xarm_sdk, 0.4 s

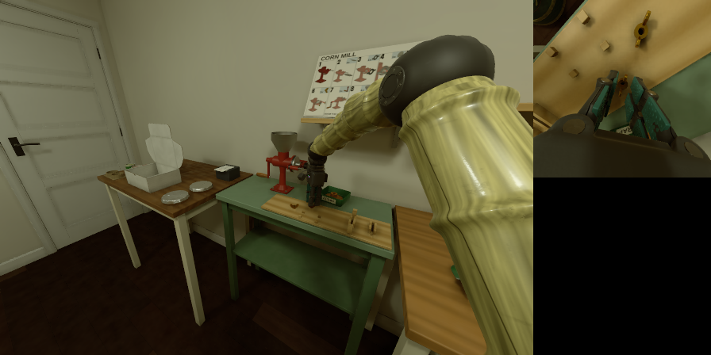R 879 -145 897, 0 0 -100, 99 16 0, 23. Camera 143 8 1284, 93 7 -36, 8 -100 0
arm.set_servo_cartesian([878.9, -145.3, 897.4, 179.9, -0.1, 99.0])
arm.set_gripper_position(178)

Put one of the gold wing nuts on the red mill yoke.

arm.set_servo_cartesian([879.2, -142.4, 888.6, 179.9, -0.1, 99.5])
arm.set_gripper_position(0)
